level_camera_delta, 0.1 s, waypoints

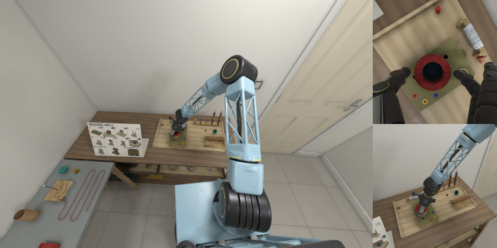R -93 901 675, -21 95 24, 64 -5 77, 106, tips 0 -72 176, 30 117 164, 0 57 178, -30 117 163. Camera 996, 0 76 64, 100 0 0

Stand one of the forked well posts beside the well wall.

R559467508504513502472t500512500i500508493m500481500r500508493
